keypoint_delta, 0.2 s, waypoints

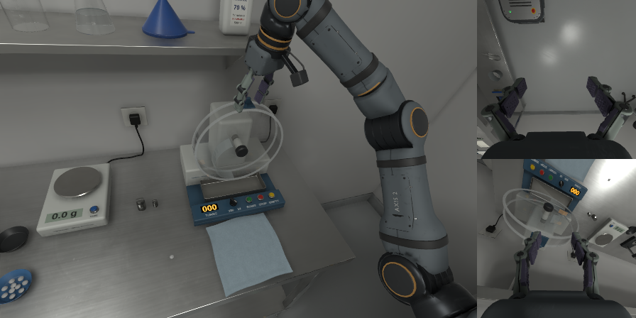R 62 278 505, -13 97 20, -74 4 -67, 58. L 269 469 -448, 0 100 0, 31 0 -95, 106. Camera 721, 9 68 73, 99 -12 0

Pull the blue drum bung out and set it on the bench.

R502496521507500495498497524 L500500500
